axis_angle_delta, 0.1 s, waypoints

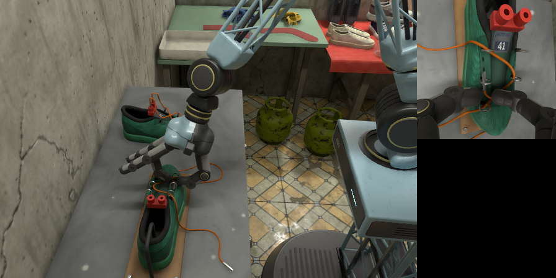R 619 156 81, 30 34 -89, 95 -5 30, 13, tips 0 -19 158, 30 119 162, 0 17 160, -30 119 162. Camera 481 700 701, 7 -75 -65, -99 -10 1

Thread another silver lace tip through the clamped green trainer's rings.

position: 0.1 0.1 -0.1; gripper: 1.4; thumb: 0.0 -0.1 0.0; index: 0.0 0.3 -0.3; middle: 0.0 0.0 0.0; ring: 0.0 0.3 -0.3
